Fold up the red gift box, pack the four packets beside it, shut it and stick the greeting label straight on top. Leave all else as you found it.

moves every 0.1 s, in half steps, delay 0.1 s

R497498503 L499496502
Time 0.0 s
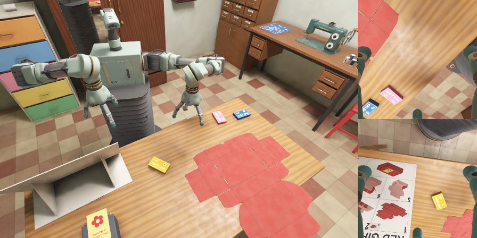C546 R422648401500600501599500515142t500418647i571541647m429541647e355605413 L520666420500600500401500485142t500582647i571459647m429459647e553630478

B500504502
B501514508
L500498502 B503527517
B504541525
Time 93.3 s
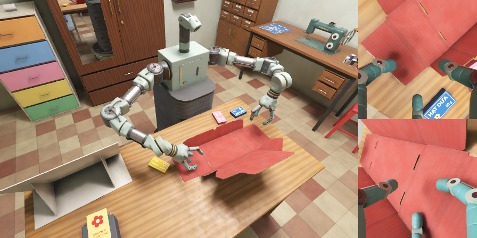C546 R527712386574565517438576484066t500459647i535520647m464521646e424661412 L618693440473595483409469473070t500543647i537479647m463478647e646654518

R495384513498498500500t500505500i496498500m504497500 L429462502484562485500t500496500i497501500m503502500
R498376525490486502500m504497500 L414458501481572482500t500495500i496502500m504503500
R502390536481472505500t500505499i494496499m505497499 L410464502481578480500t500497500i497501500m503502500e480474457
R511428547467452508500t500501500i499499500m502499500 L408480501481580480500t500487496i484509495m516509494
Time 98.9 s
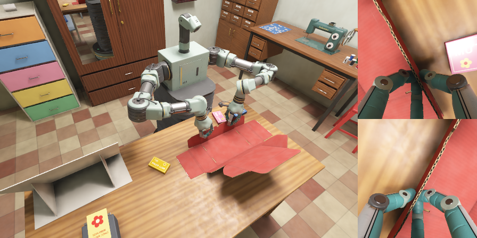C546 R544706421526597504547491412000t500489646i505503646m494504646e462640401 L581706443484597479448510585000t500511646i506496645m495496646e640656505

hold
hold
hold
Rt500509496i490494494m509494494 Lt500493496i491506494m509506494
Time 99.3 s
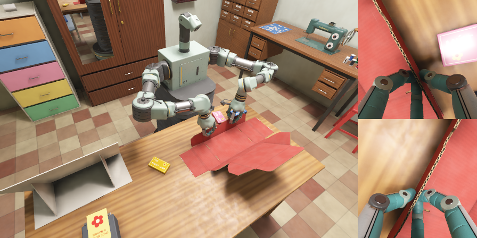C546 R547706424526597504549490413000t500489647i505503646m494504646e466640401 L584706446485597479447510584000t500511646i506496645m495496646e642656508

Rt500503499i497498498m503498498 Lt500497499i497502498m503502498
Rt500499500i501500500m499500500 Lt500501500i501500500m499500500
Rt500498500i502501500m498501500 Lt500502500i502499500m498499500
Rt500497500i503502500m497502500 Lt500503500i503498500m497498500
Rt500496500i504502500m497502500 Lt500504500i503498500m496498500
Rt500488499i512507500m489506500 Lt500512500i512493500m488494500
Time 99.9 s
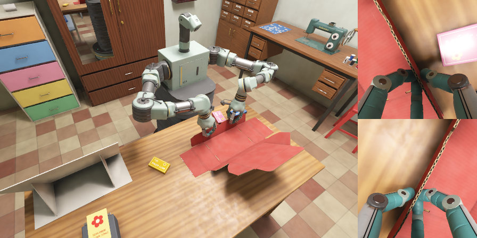C546 R547706424526597504549491413006t500486647i507504646m492505646e466640401 L584706446485597479447510584006t500514646i508495646m493494646e642656508

Rt500482499i519511500m482510500 Lt500519500i519489501m481490501
Rt500476500i524513501m477513501 Lt500525500i524486501m476487501
Rt500483500i519511500m481510500 Lt500517500
Ri512507500 Lm489494500
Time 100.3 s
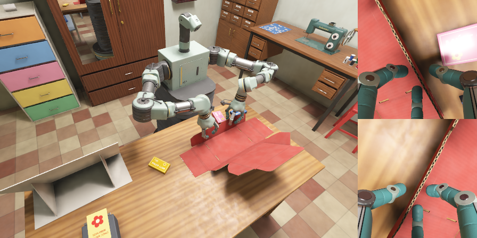C546 R547706424526597504549491413043t500468647i524514646m476514646e466640401 L584706446485597479447510584044t500533646i525485647m476485647e642656508

Rm495503500 Lt500502500
Li502499500
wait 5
R499494502 L499494502
R496476507 L494476510
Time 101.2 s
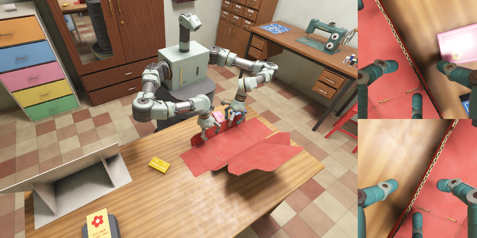C546 R547706423526597504549491413067t500459646i536521646m464521647e466640401 L584706446485597479447510584066t500542646i535479647m465479647e642656508

R491454514 L489452515
R487432522 L485428522500498500500
R478424520 L485420522502492501500
R454432486 L491434504510470508500
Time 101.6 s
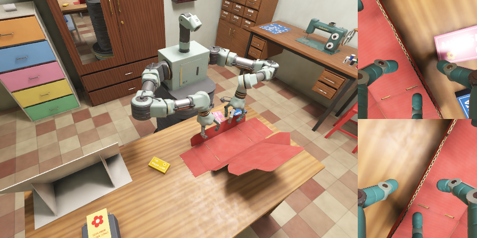C546 R546701425526597504549490413067t500459646i536521646m464521647e465636402 L583700448485597479447510584066t500542646i536479647m465479647e642652508

R428448447 L497458480517446512500
R403466408 L505482458522424517500
R394480387502502501500 L507492449527412518500
R407492380514514499500 L508498447527408520500
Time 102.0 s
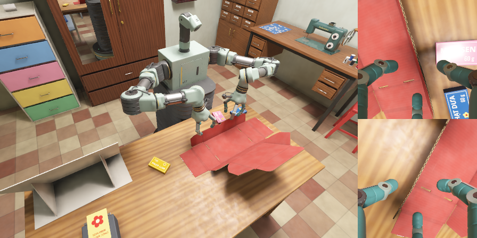C546 R537691419526597504549490413067t500459646i536521646m464521647e452632404 L582691446484597482428500569066t500542646i536479647m465479647e640648505

R433504386528528496500 L510498446527406520500
R471518402543544492500 L513500448527406520500e474528461
R502526419552554492500 L515502447527408520500e475526463
R521532431557562491500e518536490 L513514448525412519500e476534467
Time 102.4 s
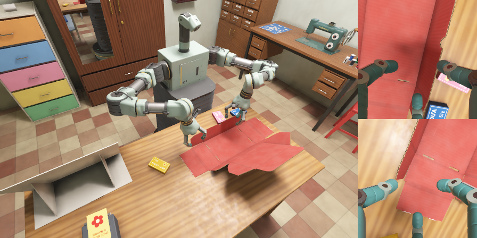C546 R524691400529595513538501407067t500459646i536521646m464521647e439637407 L584691437480597488404483521066t500542646i536479647m465479647e637650499

R528532436559564490500e531546485 L515532449522420517500
R529534438561564490500 L512574462515444511500
R529534438561564488500 L511608477508470506500
R529534438561564488500 L506614490
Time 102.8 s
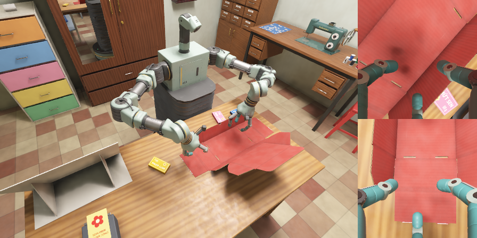C546 R529697389542585532505533406067t500459646i536521646m464521647e442644405 L586696428474596491408473473066t500542646i536479647m465479647e633657494

R529534440559564488500 L503596497
R530534442561564488500 L500568502
R528534442561564490500 L500548502
R528534442559562488500 L501528504
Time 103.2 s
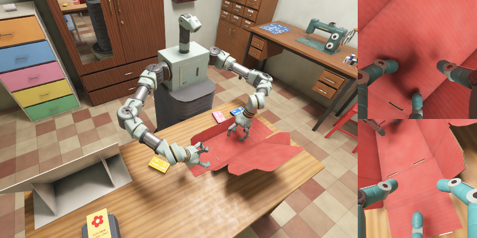C546 R534703379560569541476564427067t500459646i536521646m464521647e447655403 L587714427474596491409472469066t500542646i536479647m465479647e632667495

R526534445557560489500 L499526504
R524530453547550491500 Lm499497502
R517522465536538494500 Li500496501
R512512479520522497500 Li500495502m499495503
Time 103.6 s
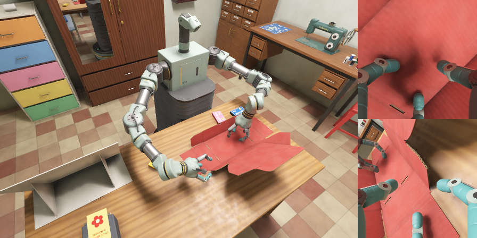C546 R539708369577551538461585463067t500459646i536521646m464521647e452665403 L587714427475596490409473469065t500541646i536482645m465482645e632668495

Li501495502
R501500498502504500500 Li501494502m499494503
R500498500 Li501494502m499494503
Lm499493503
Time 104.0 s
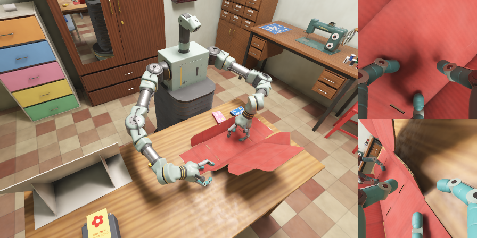C546 R540709366581547535459588475067t500459646i536521646m464521647e453667403 L587714427475596491409473469065t500541646i535482645m464482645e632668495

R500498502500500500500 Li501493502
R512498509 Li501493502m499493503
R534498523 Li502493503m499493504
R549494544 Lm499492504
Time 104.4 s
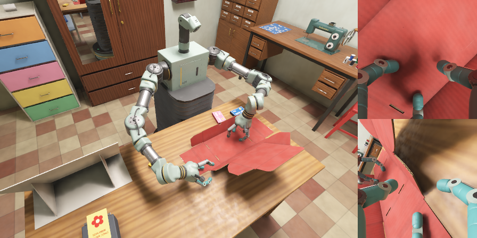C546 R541709367581547534460588475067t500459646i536521646m464521647e453668403 L587714427475596491409473469065t500541646i535481646m464481646e632667495

R554492564
R536482576501504504500 Li502493502
R513468583502508510500 Lm498492502
R501454584506516515500e433448511 Lm498491502
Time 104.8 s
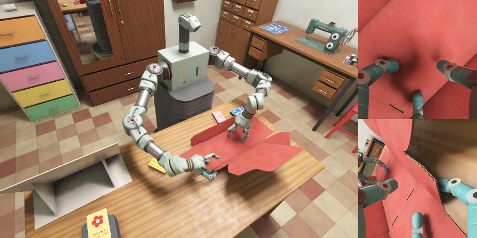C546 R548708377581548534458588476067t500459646i536521646m464521647e451668403 L587714427475596491409473469065t500541646i535480647m465481647e632667494

R507450583509520521500e450438507 Li503492501
R526456578514524524500 Lm498491502
R543464572516526523500i498498500
R560476562515530521500 L501528504
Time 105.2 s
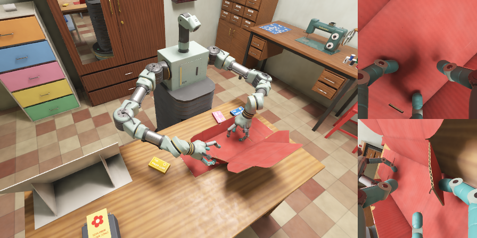C546 R549701390578556527446583485068t500459646i537522646m464521647e441659405 L586714427475596491409474469066t500541646i535479647m465480647e632667494

R572484553514534515500i497497500 Li503493501
R580494543509532510500 Lm497491502
R583504530503530505500i497497500
R580512518499522502500
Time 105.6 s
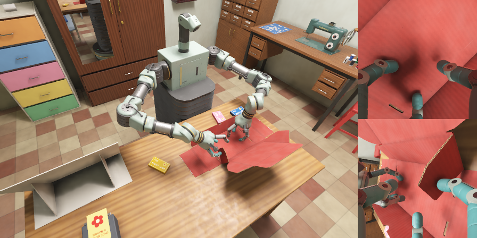C546 R561699398577561516438578501067t500459646i536521647m464521647e447650403 L586714427475596491409473469066t500541646i535479647m465480647e632667494

R572518508496516499500e576464491 Lm496491502
R552516504496510499500e562472494 Li504493501
R531510501496506499500e538482497
R500498502500502500500
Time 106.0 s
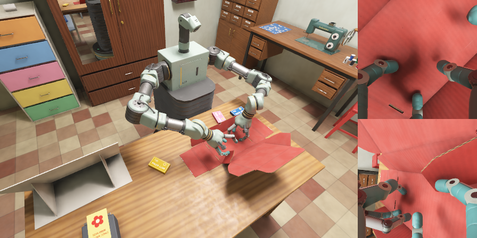C546 R572702399578562508438578505065t500459646i534519646m464521647e459643401 L587714427475596491409473469066t500541646i535480646m465480646e632667494

R469488501504496501500i501500500
R437482496506486501500i501501500
R408480484504474499500e407566513 Le499522506
R388484468501468496500i502502501
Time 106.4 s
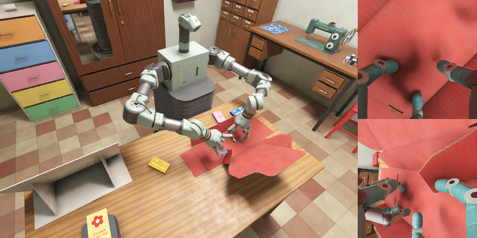C546 R566700399578562512437578504065t500459646i534519646m464521647e456644402 L586714427475596491409473469066t500541646i535479646m465480646e632667494

R376492453497466495500i502501500 Lm495490502
R375498447490470492500i501501500 Li505493502
R379504454479472488500
R392506478466470485500 Li505493502
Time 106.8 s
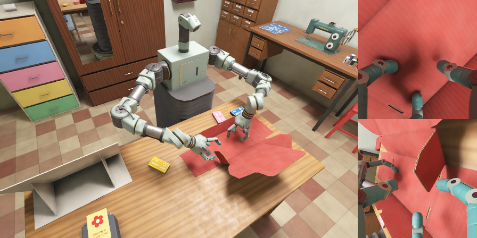C546 R546699391577560524440580491067t500459646i536521647m464521647e439654405 L586714426475596491409473469066t500541646i535479646m465479646e632667494

R415510505451464485500
R439512530441458483500
R452514542434456482500
R457514547434456480500
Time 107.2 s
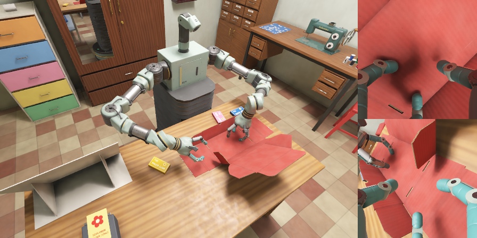C546 R532701392577559524453578459067t500459646i536521647m464521647e426657411 L586714427475596491409473469066t500541646i535479646m465479646e632667494

R457514547434456480500 Li506493502m495491503
R455512554436458482500
R453510564443462483500 Lm494491503
R455508572456472488500
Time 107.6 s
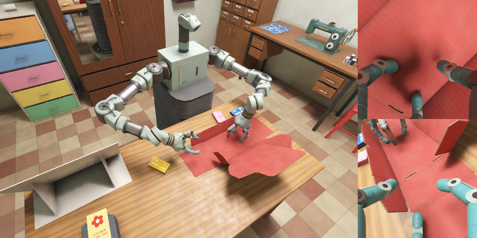C546 R524704400579558521476560423067t500459646i536521647m464521647e417659417 L586714427475596491409473469066t500541646i535479646m465479646e632667494

R461504573
R474500557489492496500
R488498536
R497498515 Li506494502
